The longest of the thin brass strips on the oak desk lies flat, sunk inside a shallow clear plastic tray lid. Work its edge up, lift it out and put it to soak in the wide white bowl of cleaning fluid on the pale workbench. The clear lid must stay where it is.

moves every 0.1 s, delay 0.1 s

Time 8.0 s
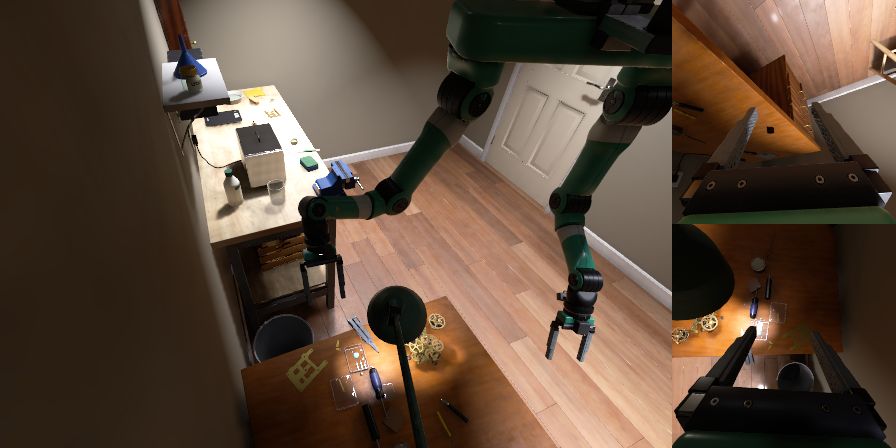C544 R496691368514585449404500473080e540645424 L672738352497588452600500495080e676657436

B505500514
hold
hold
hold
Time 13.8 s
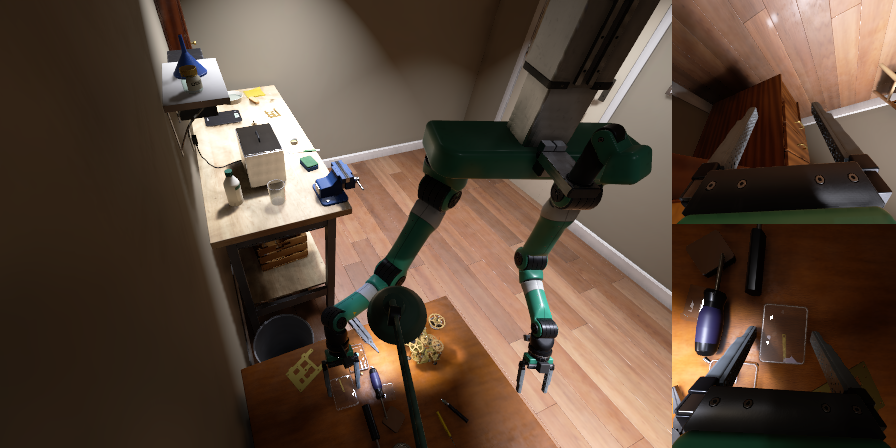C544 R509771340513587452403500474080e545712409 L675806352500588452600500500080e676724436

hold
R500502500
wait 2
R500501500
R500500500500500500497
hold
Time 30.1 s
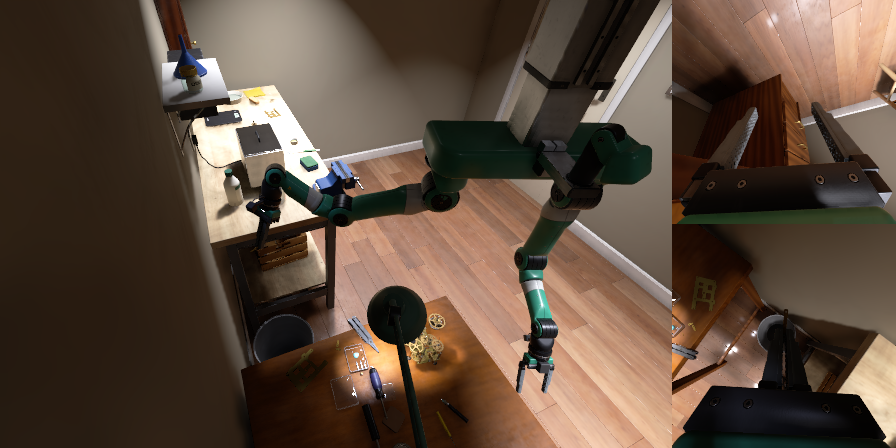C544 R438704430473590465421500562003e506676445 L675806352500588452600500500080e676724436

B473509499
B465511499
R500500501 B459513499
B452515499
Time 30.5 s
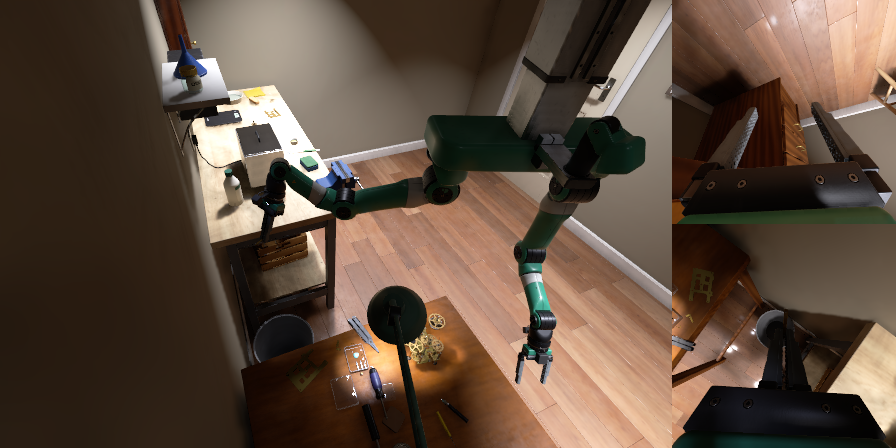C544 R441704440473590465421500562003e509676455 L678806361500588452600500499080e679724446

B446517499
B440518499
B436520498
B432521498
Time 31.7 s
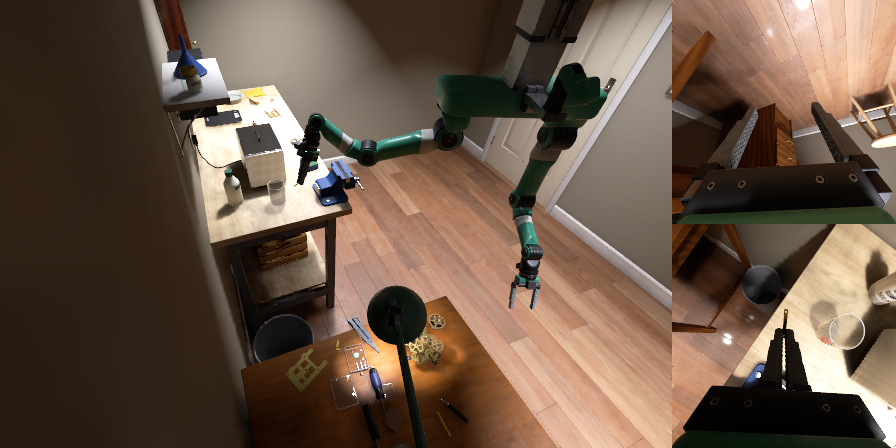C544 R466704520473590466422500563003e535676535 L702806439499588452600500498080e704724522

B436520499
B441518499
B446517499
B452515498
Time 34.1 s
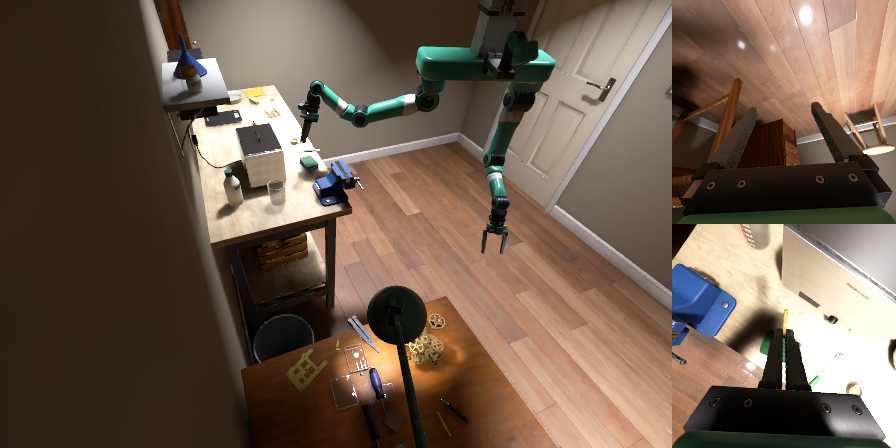C544 R460704601472590466423500564003e529676614 L695806515498588452600500496080e698724599

B450459497
B447457497
B445456497
B443454496
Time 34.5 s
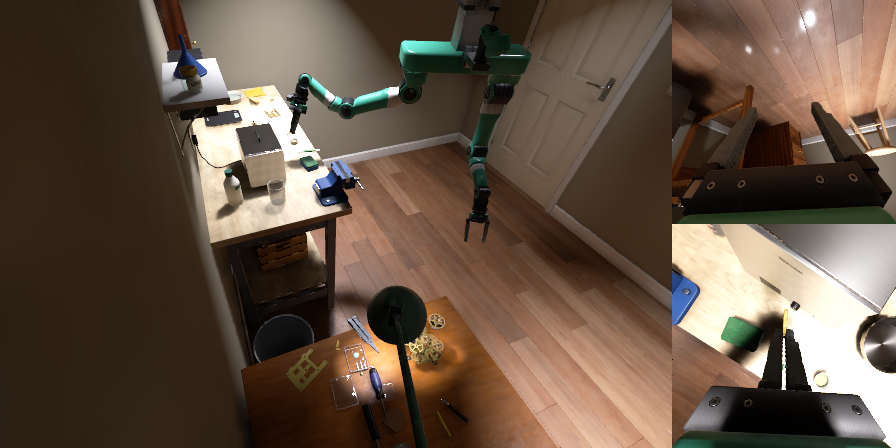C544 R445704623472590467424500565003e514676636 L679806535498588452600500495080e683724619

B441453496
B439451496
B438450497
B438449497
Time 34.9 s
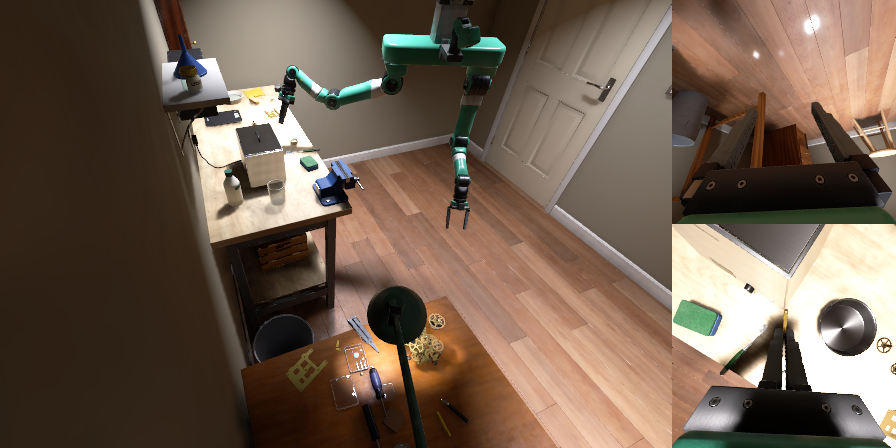C544 R427704650471590467425500566003e496676661 L661806559497588452600500494080e666724643

B437449496
B436449496
B435448496
B435448496
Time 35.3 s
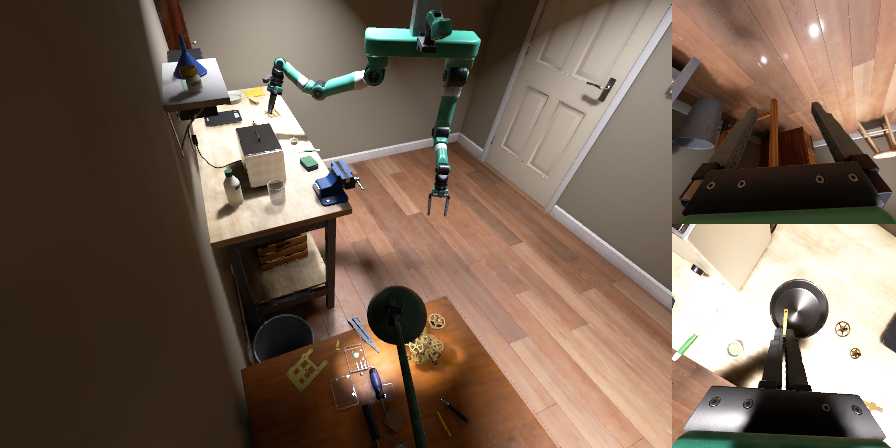C544 R409704678471590467425500566003e478676689 L641806584497588452600500493080e647724668

B436448496
B436448496
B437449497
B437450497
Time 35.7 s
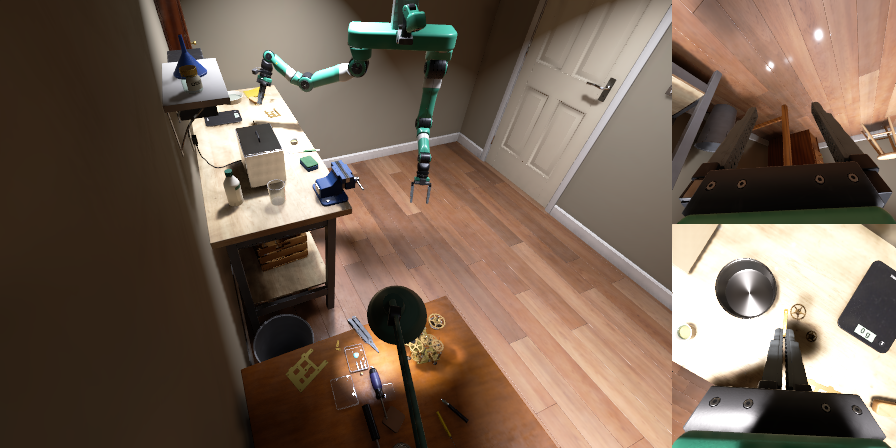C544 R390704707471590467426500567003e459676717 L621806611496588452600500492080e628724695

B439451496
B440451496
B442453496
B443454497
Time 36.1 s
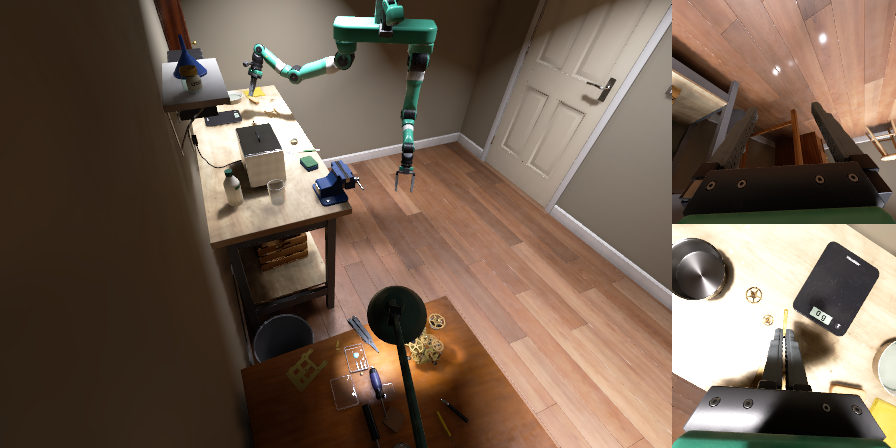C544 R372704735470590468427500568003e442676744 L603806637496588452600500491080e610724720

B445456497
B448458497
B450460497
B453462497
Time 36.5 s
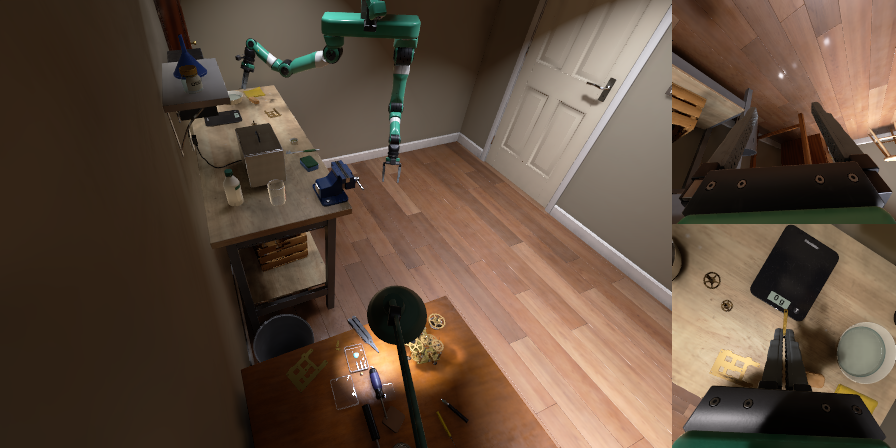C544 R357704760470590468427500569003e426676769 L586806660495588452600500490080e595724743

B455464497
B459466498
B462469498
B465471498
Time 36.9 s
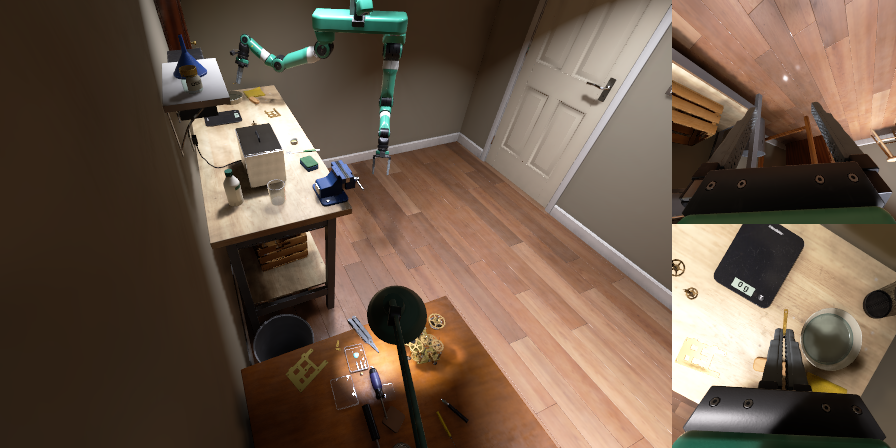C544 R344704781470590468428500569003e414676789 L573806679495588452599500489080e582724762

B468474498
B471477498
B475480498
B479483499
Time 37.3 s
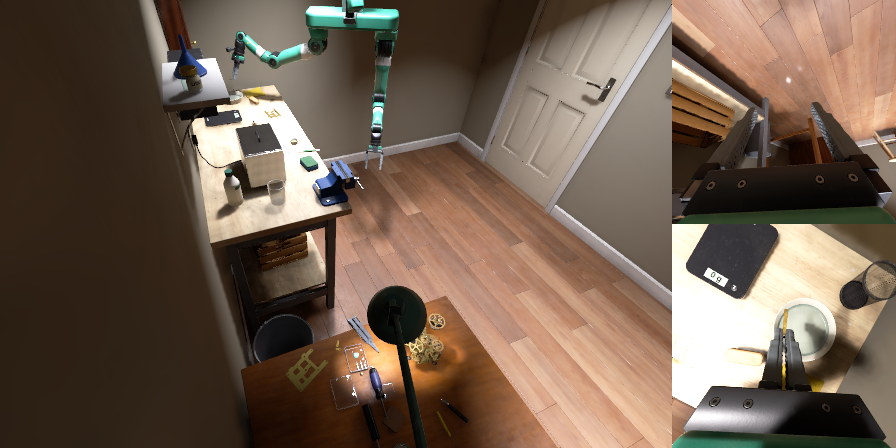C544 R335704796470590468428500570003e405676804 L563806693495588452599500489080e573724776

B483486499
B487489499
B491492499
hold
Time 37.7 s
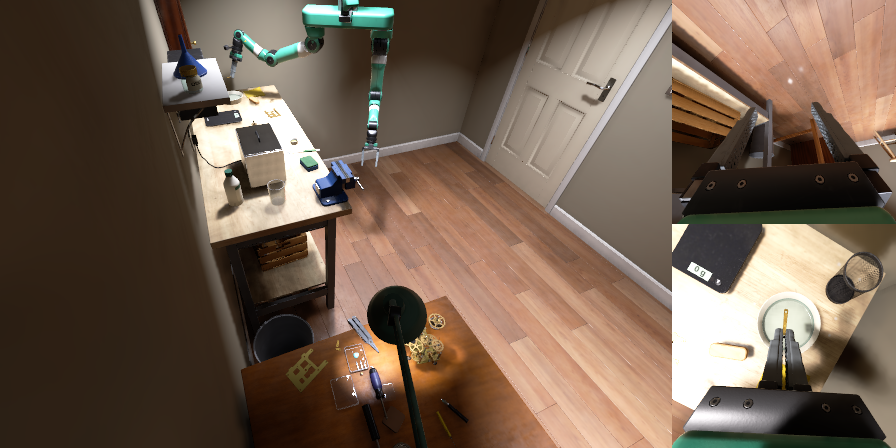C544 R330704804470590469428500570003e400676812 L558806701494588452599500488080e568724784

hold
hold
hold
hold
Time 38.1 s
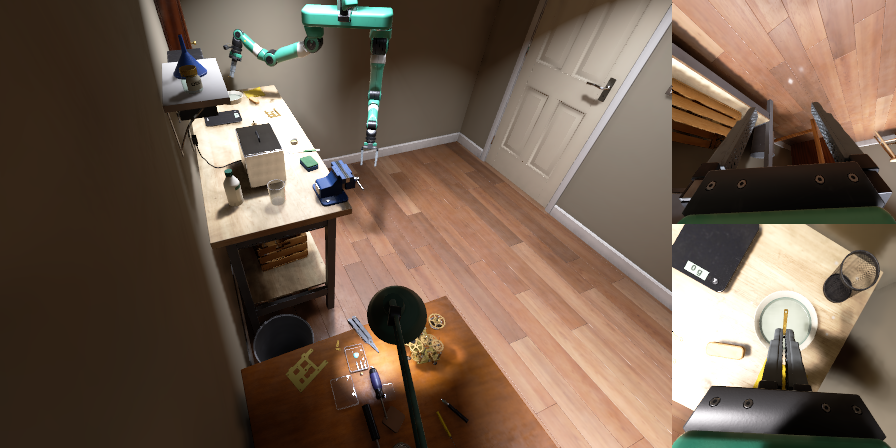C544 R329704805470590469428500570003e399676813 L557806701495588452599500488080e567724785

hold
hold
R499508500
R498519499
R497539499499499501500
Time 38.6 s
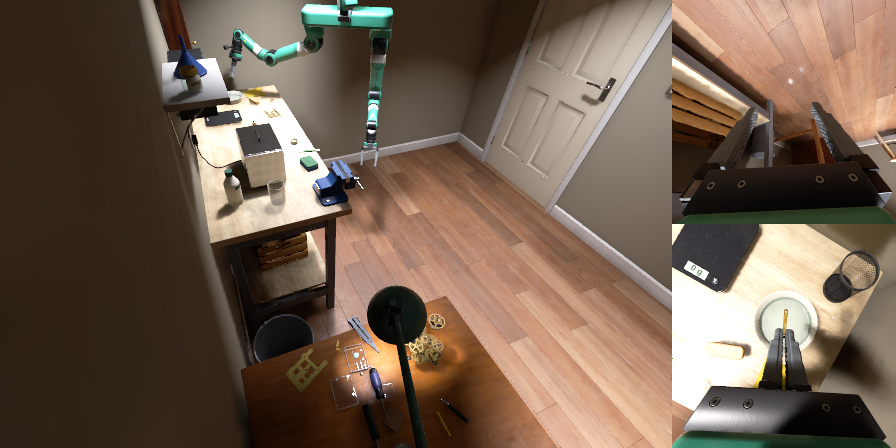C544 R329704806469590469428500570003e399676813 L557806702494588452599500488080e567724785

R495557498
R494571498498500502500
R493574498
R494562498499501502500
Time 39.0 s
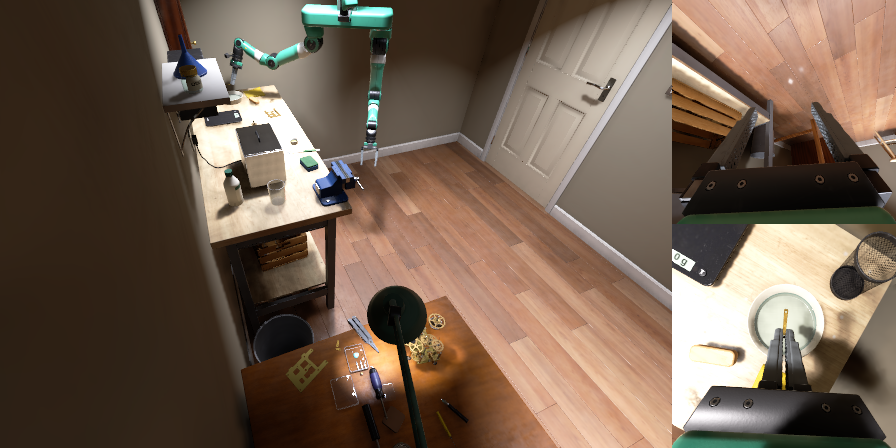C544 R328719805469589467428501569003e402682813 L557806702494588452599500488080e567724785

R496546499
R497531499
R498523499500500501500
R498514499
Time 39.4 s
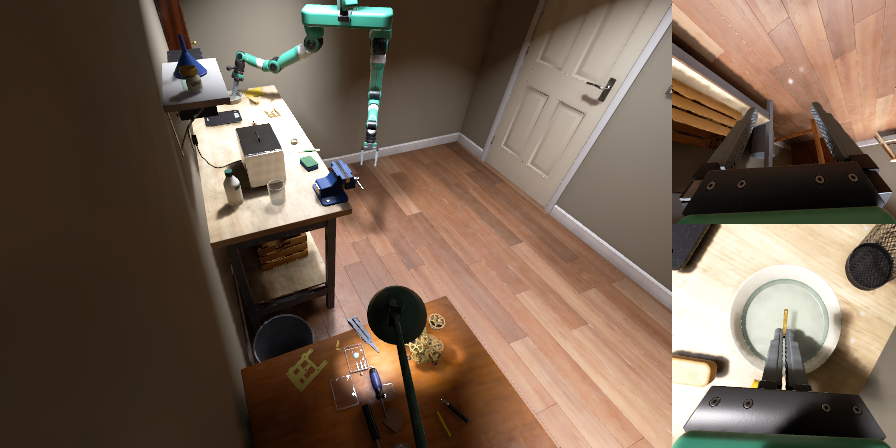C544 R326736804468589466428500570003e404687812 L557806702494588452599500488080e567724785

hold
hold
hold
R500500500
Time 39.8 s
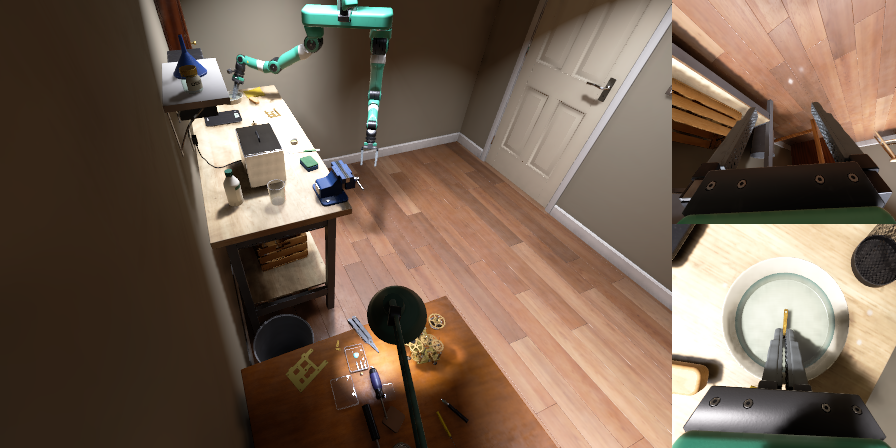C544 R326740804467588466428500570003e404687812 L557806702494588452599500488080e567724785

hold
R500500500500500500519
hold
hold
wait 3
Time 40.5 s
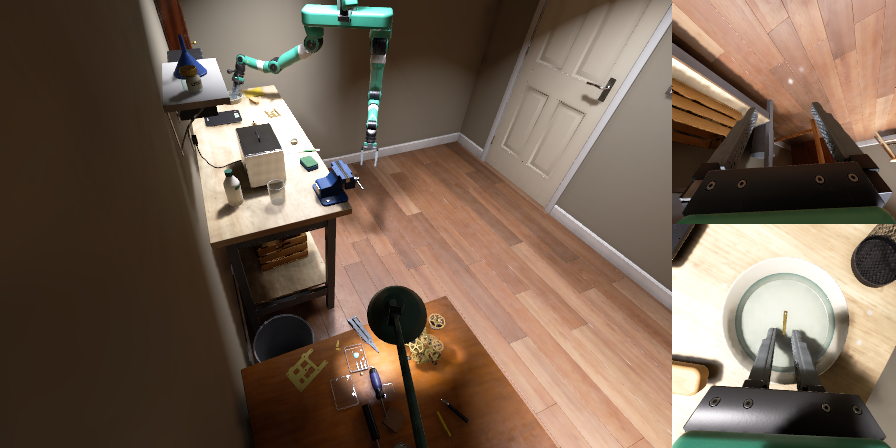C544 R326740804467588466428500570022e404687812 L557806702494588452599500488080e567724785

R501497501
R503490503
R507477508
R513461513
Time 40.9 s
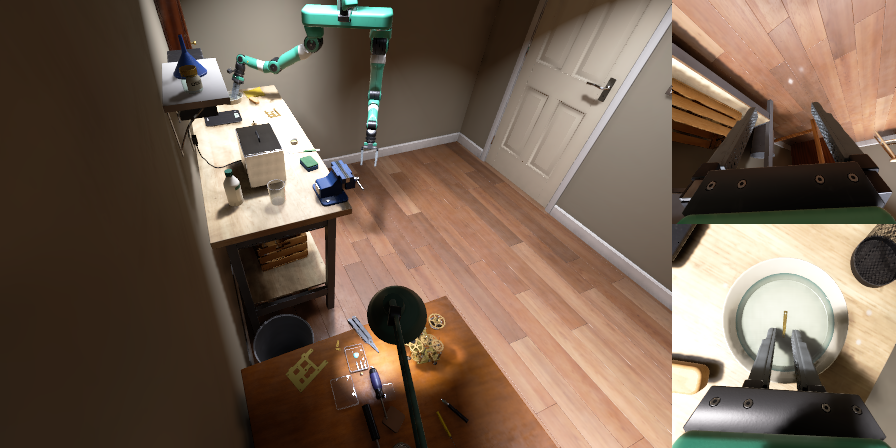C544 R326739804467588466428500570022e404687812 L557806702494588452599500488080e567724785

R517448518
R520440520
R519444519
R515455515
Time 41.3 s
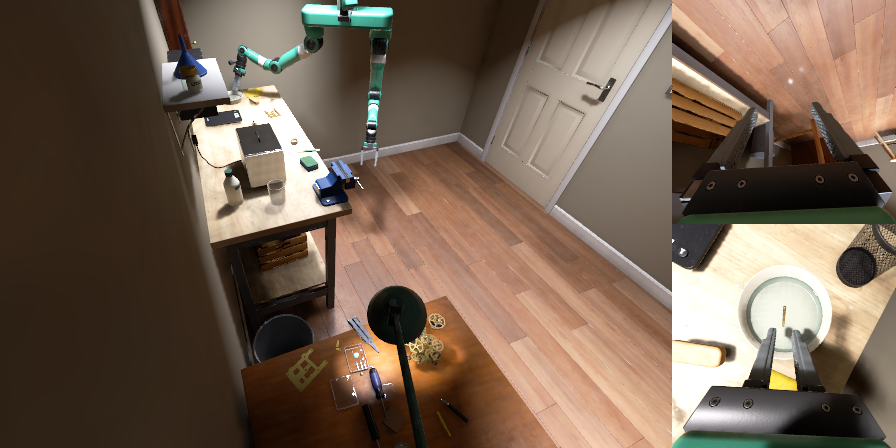C544 R330725809467588467428499570022e406688815 L557806702495588452599500488080e567724785

R510471510
hold
hold
hold
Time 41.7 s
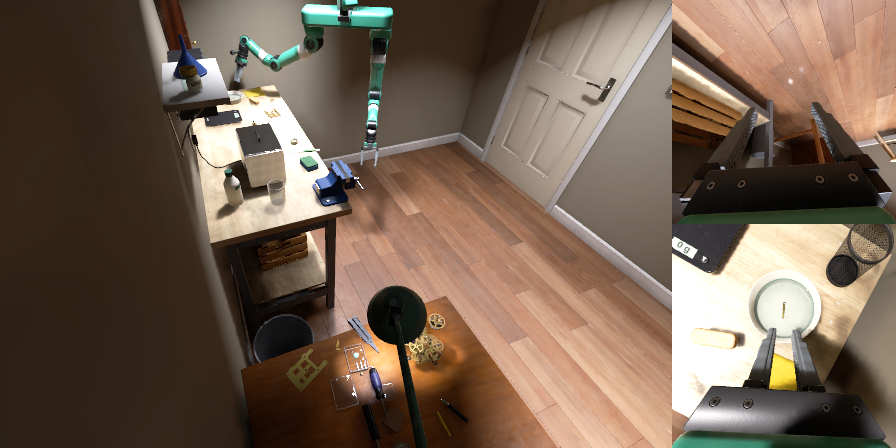C544 R334713813467588467428500570022e405685818 L557806702494588452599500488080e567724785

hold
hold
hold
hold
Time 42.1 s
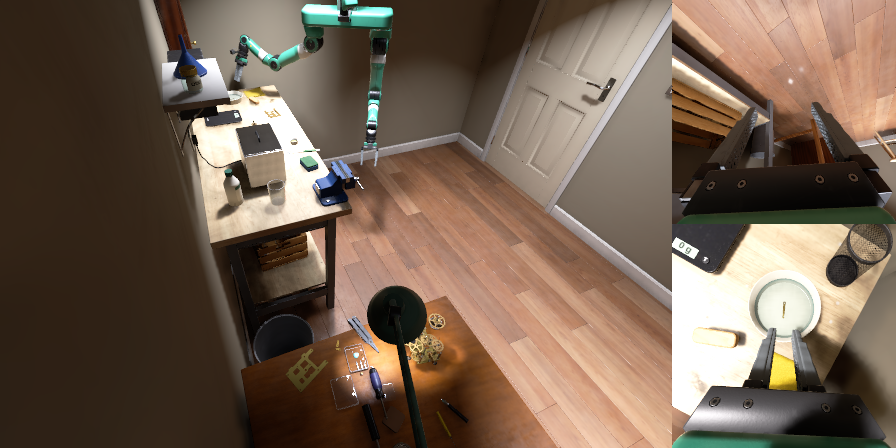C544 R334713813467588466428500570022e405685818 L557806702494588452599500488080e567724785

hold
hold
hold
hold
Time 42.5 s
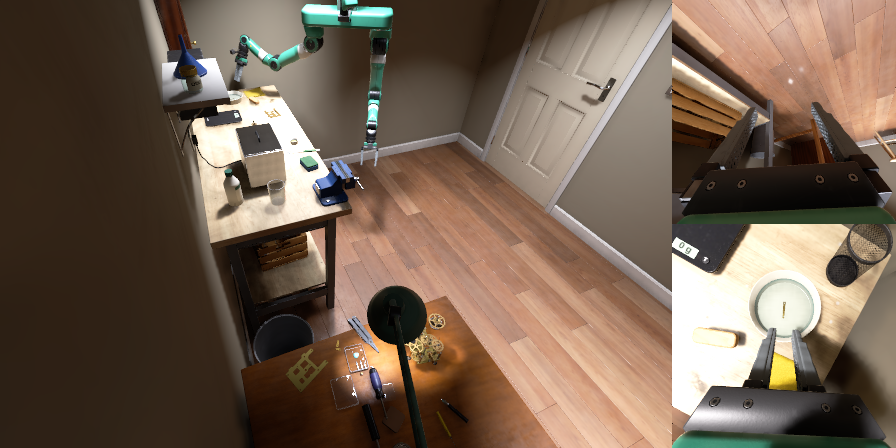C544 R334713813467588466428500570022e405685818 L557806702494588452599500488080e567724785

hold
hold
hold
hold
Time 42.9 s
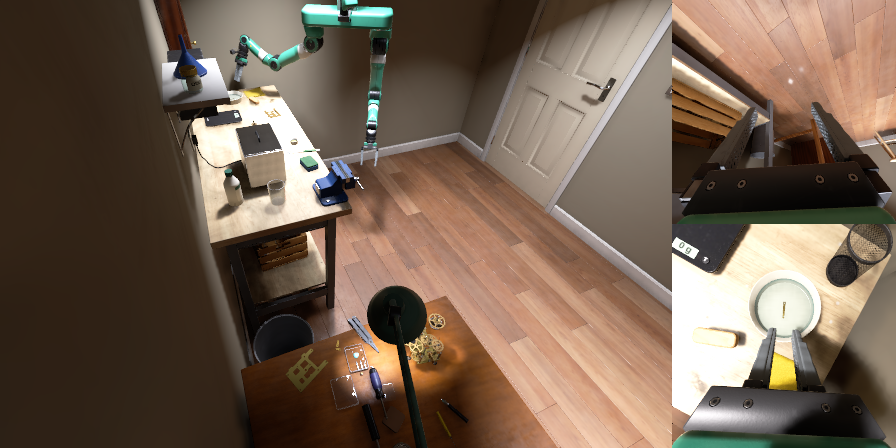C544 R334713813467588466428500570022e405685818 L557806702494588452599500488080e567724785

hold
hold
hold
hold
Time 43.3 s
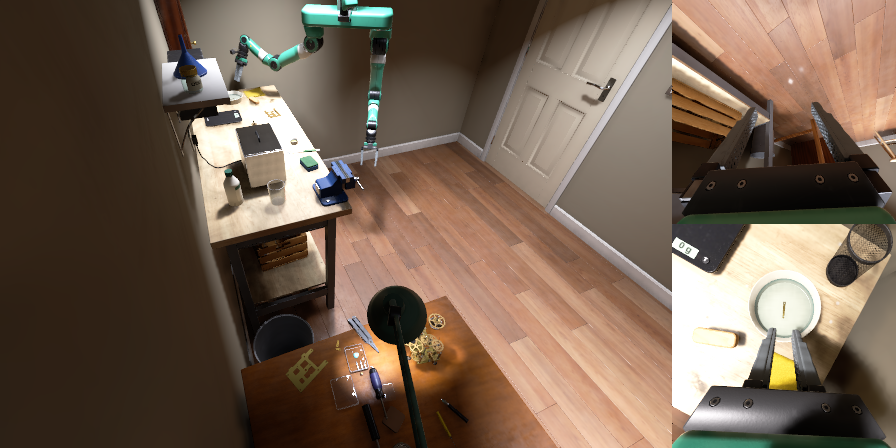C544 R334713813467588466428500570022e405685818 L557806702494588452599500488080e567724785

done
